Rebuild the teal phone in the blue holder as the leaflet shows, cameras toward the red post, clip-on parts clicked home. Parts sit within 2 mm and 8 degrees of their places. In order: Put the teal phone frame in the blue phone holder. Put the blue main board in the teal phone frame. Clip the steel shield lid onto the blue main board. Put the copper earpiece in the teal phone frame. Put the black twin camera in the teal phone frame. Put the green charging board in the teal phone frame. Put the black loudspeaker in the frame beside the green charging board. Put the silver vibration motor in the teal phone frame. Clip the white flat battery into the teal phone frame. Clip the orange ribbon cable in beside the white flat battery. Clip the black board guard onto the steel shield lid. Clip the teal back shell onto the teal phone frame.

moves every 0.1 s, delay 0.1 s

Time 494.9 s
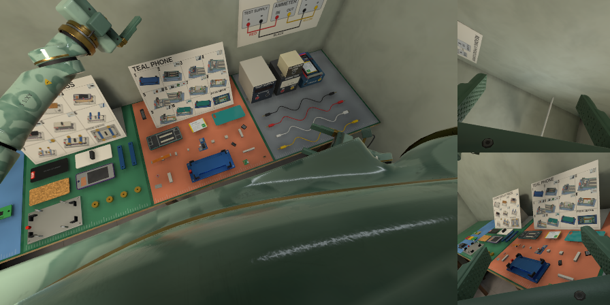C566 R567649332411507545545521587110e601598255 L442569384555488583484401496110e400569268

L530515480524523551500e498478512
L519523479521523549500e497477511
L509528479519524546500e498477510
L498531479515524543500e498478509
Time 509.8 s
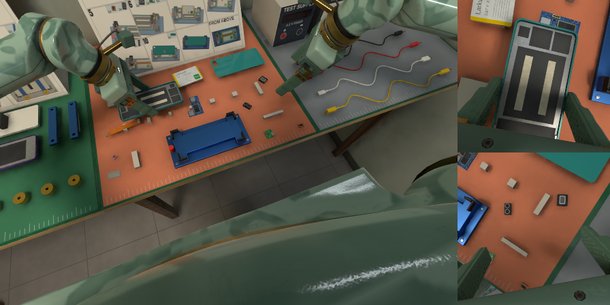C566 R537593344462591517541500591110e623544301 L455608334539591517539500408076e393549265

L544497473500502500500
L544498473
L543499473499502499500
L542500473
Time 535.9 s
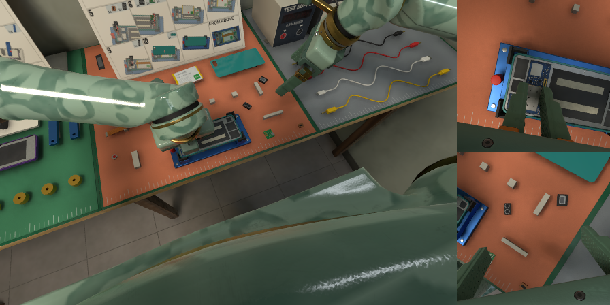C566 R537593344462591517541500591110e623544301 L478611309490596527593499537016e415538283

L500501500
L500501499
hold
hold
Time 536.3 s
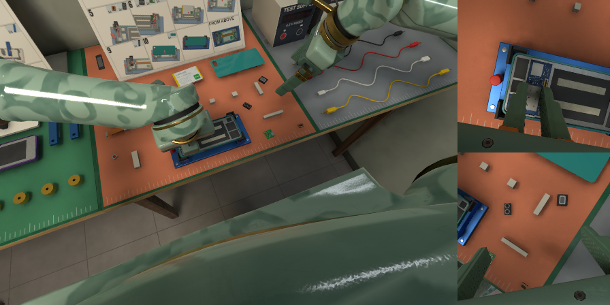C566 R537593344462591517541500591110e623544301 L478612309490596527593499537016e415538283

hold
L500499500
L500499500500500501500
hold
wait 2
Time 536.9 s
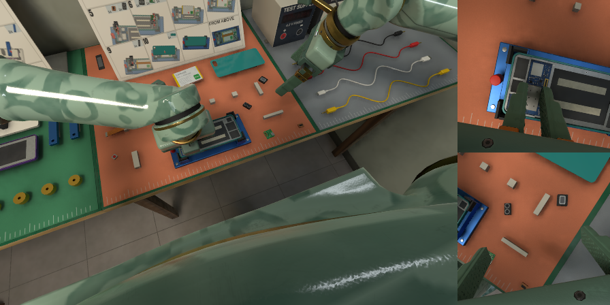C566 R537593344462591517541500591110e623544301 L478612309489596527593500537016e416538283

L499499499
hold
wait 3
L500500500500500500490
hold
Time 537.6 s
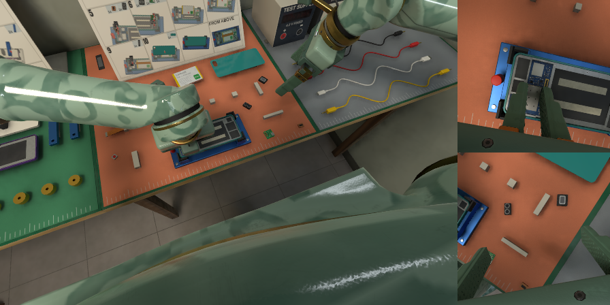C566 R537593344462591517541500591110e623544301 L477612309489596527593500537016e415538283

hold
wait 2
L500501499
L500502499
L500502500
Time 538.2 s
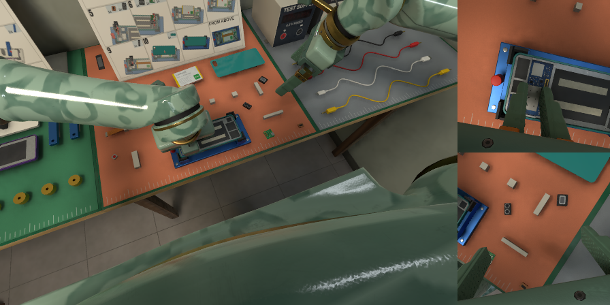C566 R537593344462591517541500591110e623544301 L477612309489596527593500537016e415538283

L500503500
L500504500
L500505500
hold
L500503500
L500501500
L500500500
hold
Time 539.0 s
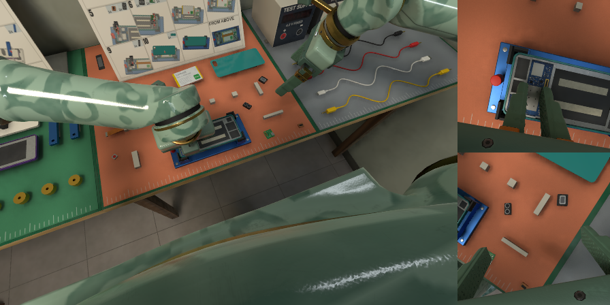C566 R537593344462591517541500591110e623544301 L477612309489596527593500537016e415538283

hold
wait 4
R503499496500504499489 L500501500500500500510
R506499491499508499472 L500500500500500500504
R509503486498515498500 L500497499
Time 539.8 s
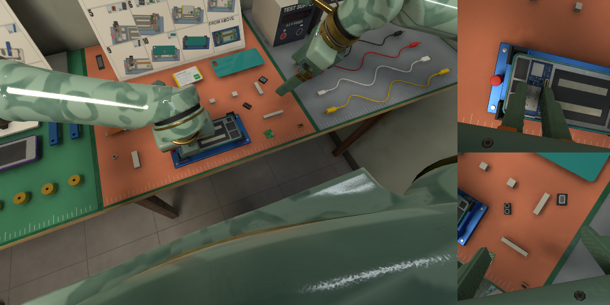C566 R538593343463591519545500590087e624543300 L478612309489596527593500537026e415538283

R511508484498521496484 L498493499
R512512483497523496500 L492490500501501500500
R513513485497523496483 L485488500501503500500
R513515490497523497500 L473485500501507500500
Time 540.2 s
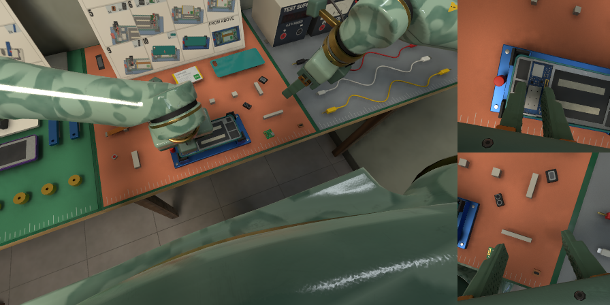C566 R543597336474593524569500572052e625543297 L475609309489595528594500535020e412535282

R512516494496524497483 L461483500502511500510
R512518494495524497500 L455484500502513501500
R512520491496522498490 L454485500502514501500
R511518483497516498500 L454485501503514501500e458485459
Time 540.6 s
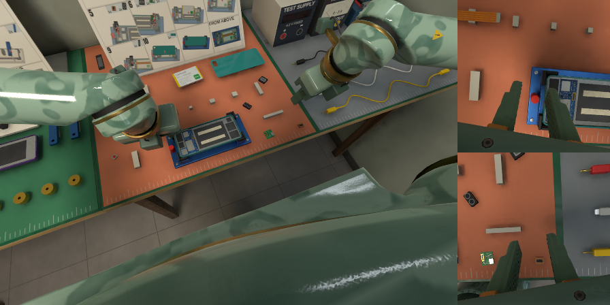C566 R549605333488596525590500543022e625546297 L458602309494595532598500519030e393529268

R509514475498509499500 L454486501503514500500e463487456
R505509478499504499500 L454487500502514500500
R502505487 L454488500503514500500
R500502494 L453489501503514500500
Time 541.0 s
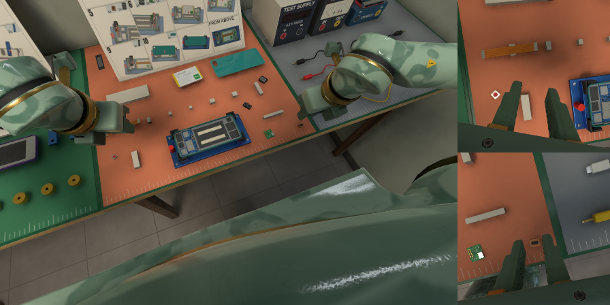C566 R552610325492597524595500531022e626545295 L438596309501593537600499497030e378524248

R500500498500500500500 L453490500502513500500
L453491500503513500500
L454493501503513500500
R500500500 L459496501502511500500e494500472
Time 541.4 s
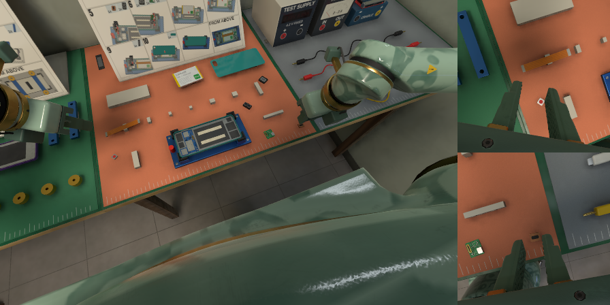C566 R552610324492597524595500531022e626545295 L417592309510591540597500477030e371525228

L468500500501508500500
L479504500
L489506500
L496504500
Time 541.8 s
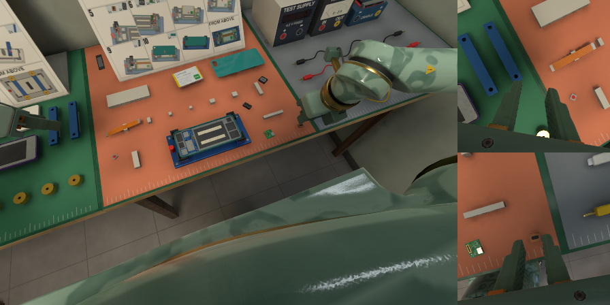C566 R552611324492597524595500531022e626545295 L405593309514591540595500468030e370526223

hold
hold
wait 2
R500501500
R500502500
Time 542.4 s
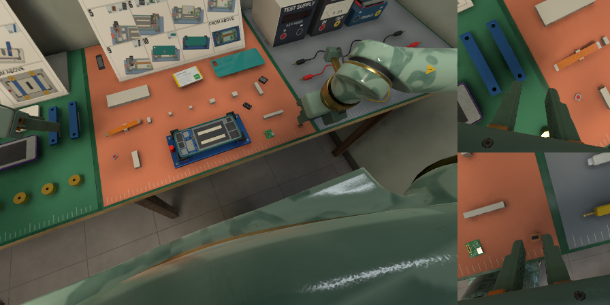C566 R552611324492597524595500531022e626545295 L404594309514591540595500468030e370526223

R500504500
R500505501
R500505501
R500504501
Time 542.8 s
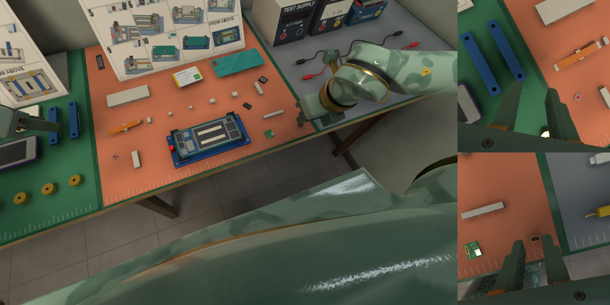C566 R552613324492597524595500531022e626547296 L404594309513591540595500468030e370526223

R499504502
R499505502
R500505502
R500505501
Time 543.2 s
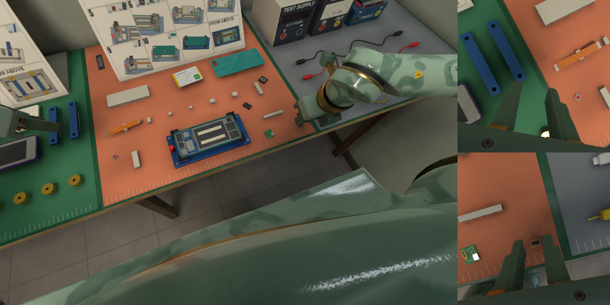C566 R551615325492597524595500531022e625548296 L404594309513591540595500468030e370526223

R499505500
R500505499
R501505499
R501504500
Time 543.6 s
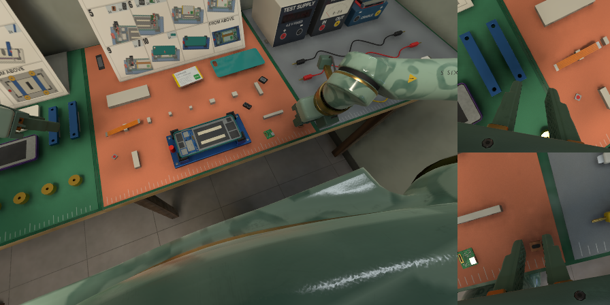C566 R551617325492597524595500531022e625549296 L404594309513591540595500468030e370526223

R500504500
R500505500
R500505500
R500505500
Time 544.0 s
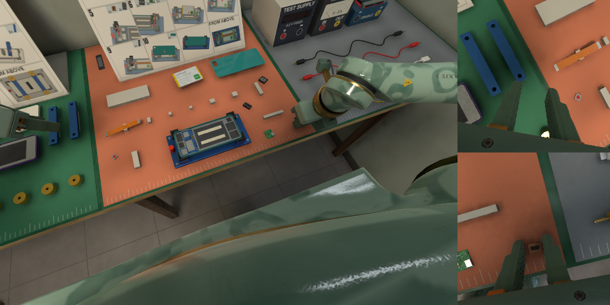C566 R551619325492597524595500531022e625550296 L404594309513591540595500468030e370526223

R500500500
hold
hold
hold
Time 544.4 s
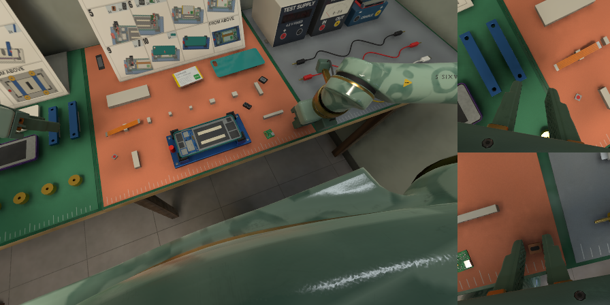C566 R551619325492597524595500531022e625550296 L404594309513591540595500468030e370526223

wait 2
R500499499
hold
R500499500
R500499500500500500488
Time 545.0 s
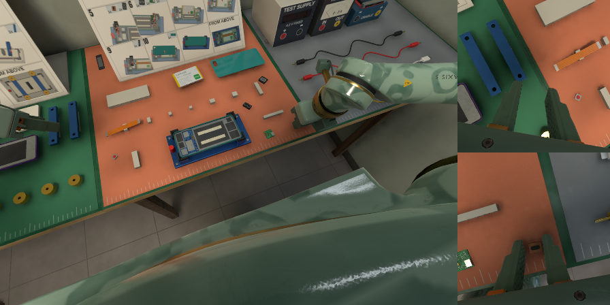C566 R551619325492597524595500531022e625550296 L404594309513591540595500468030e370526223

hold
hold
hold
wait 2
R500493500
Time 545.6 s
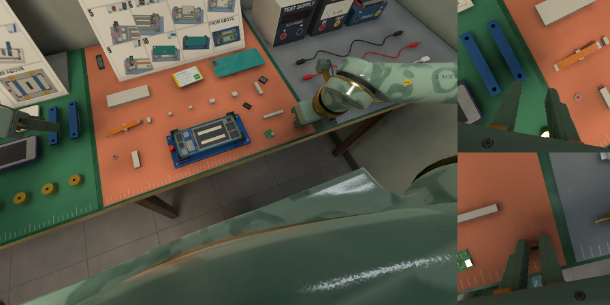C566 R551619325492597524595500531014e625550296 L404594309513591540595500468030e370526223

R500487501
R497483506
R491481511500498500500
R474478510500489500500
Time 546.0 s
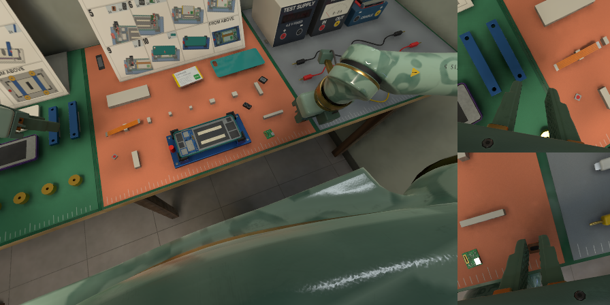C566 R549612328492597524595500532014e624549298 L404594309513591540595500468030e370526223

R458477506500481500500
R451481497500475500500
R452488488500473500500
R454493481500472500500
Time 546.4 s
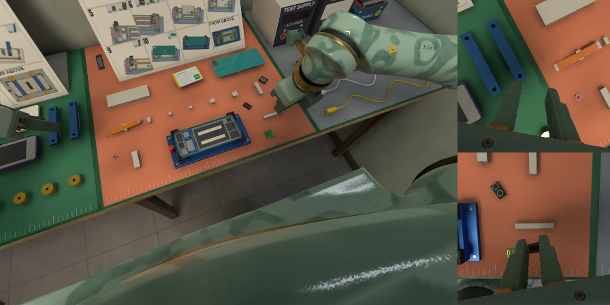C566 R530604327484597520578499563014e611557310 L404594309513591540595500468030e370526223

R457495477500472500500
R460497476500472500500
R462498476499472501500
R461499480499472501500
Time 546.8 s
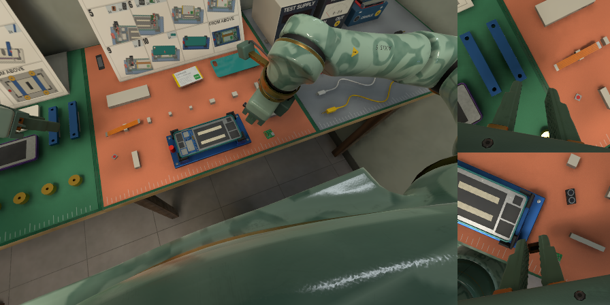C566 R512603317478597512544499590014e596561319 L404594309513591540595500468030e370526223

R458501486500472500500
R456502488500472500500
R456502488500472501500
R456503488499472501500
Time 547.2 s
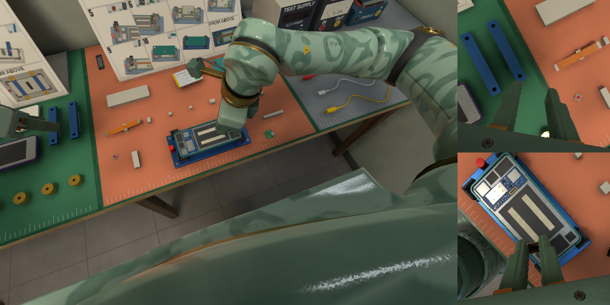C566 R493604311475597501503499600014e577562325 L404594309513591540595500468030e370526223

R455505488499473500500
R458506489500477501500
R464507491500482501500
R475506494500489501500
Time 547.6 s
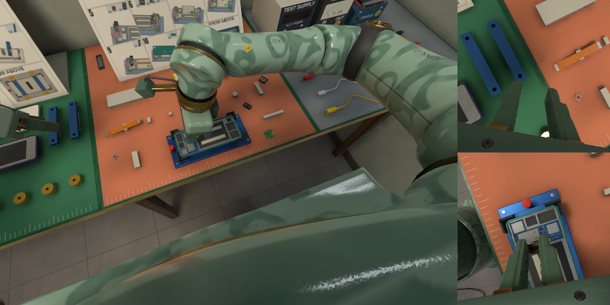C566 R475606306476597492468500595014e559562328 L404594309513591540595500468030e370526223

R486506497
R494504498
hold
R500499500500500500500
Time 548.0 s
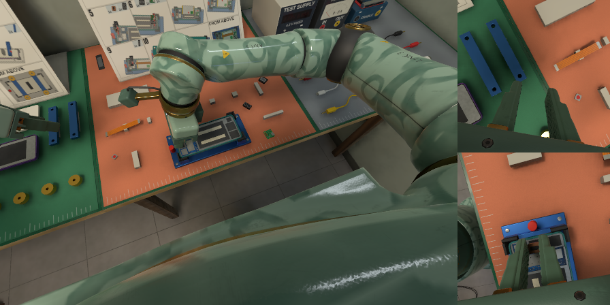C566 R471608305476597491464500593014e555563327 L404594309513591540595500468030e370526223

R501499500
R501500500
R501502500
R501503500
R501503500
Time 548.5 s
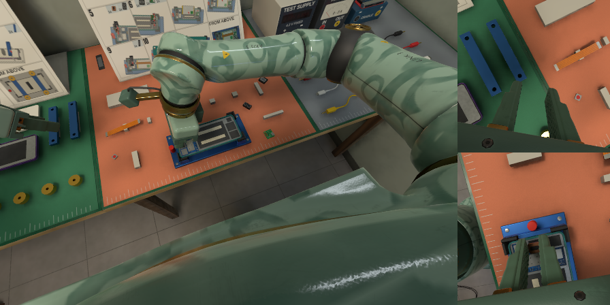C566 R472609305476597491464500593014e555563327 L404594309513591540595500468030e370526223

R501504500
R501504500
R500503499500499499500
R500503499
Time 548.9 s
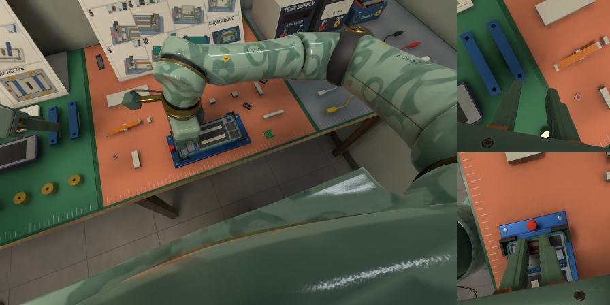C566 R472611305477597490464500593014e555564327 L404594309513591540595500468030e370526223

R501504500
R501504500
R500504500
R500504499
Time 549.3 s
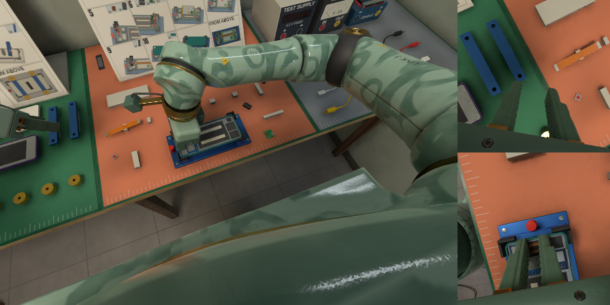C566 R472613305477597490463501593014e555565326 L404594309513591540595500468030e370526223

R500503499
R500499500
hold
hold
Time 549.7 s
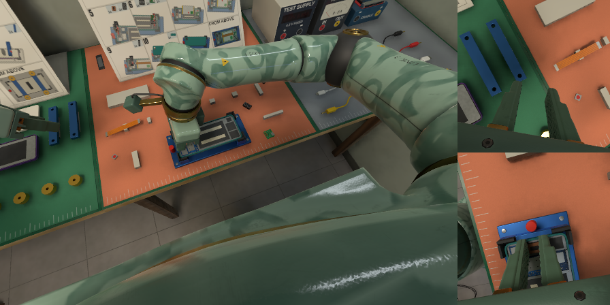C566 R472612306477597490463500593014e555565326 L404594309513591540595500468030e370526223

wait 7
R501499499
hold
hold
hold
R500500500500500500510
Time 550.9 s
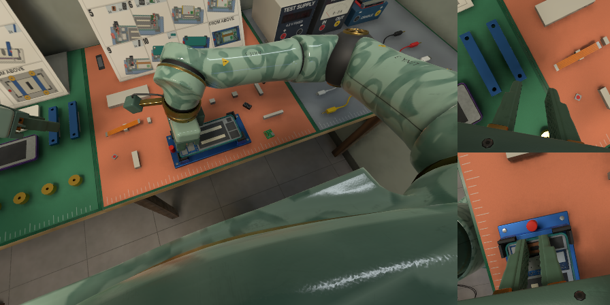C566 R472612305477597490463500593014e555565326 L404594309513591540595500468030e370526223

R500500500500500500504
R500498499
R500494499
R502490501500501500500
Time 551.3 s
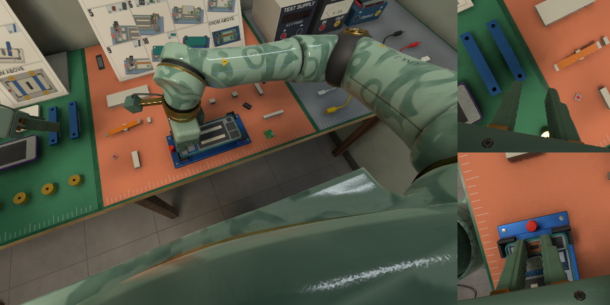C566 R472612305477597490463501593018e555564327 L404594309513591540595500468030e370526223

R507487504500503501500
R514486509500506501500
R521488515499512502500
R524490518499515503500
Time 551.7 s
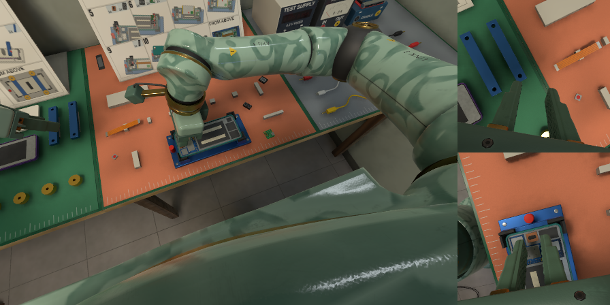C566 R476606308475597492470500595018e562562328 L404594309514591540595500468030e370526223

R525493519500516503500
R525495518500517503503
R525496518500517503500
R525497518500517503500
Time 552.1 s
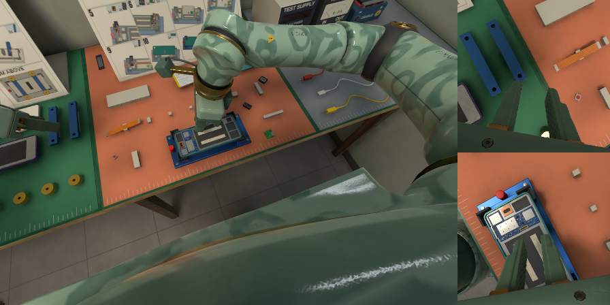C566 R487604317469595499495500600021e577562326 L404594309514591540595500468030e370526223

R525498518500517502500
R525499518501517502500
R525501518501516503500
R525502518501516503500
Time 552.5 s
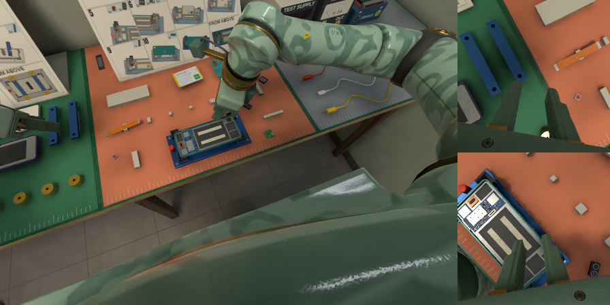C566 R498603325466594507521500598021e590562321 L404594309514591540595500468030e370526223

R526502518501517503500
R527504519502517502500
R528507519502517502500
R526511518502515502500
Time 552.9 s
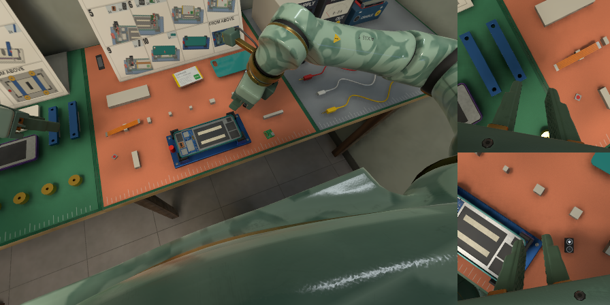C566 R509605333465592518545500589021e601562315 L404594309514591540595500468030e370526223

R523515516501511502500
R517515512501507501500
R509513506
R503508502
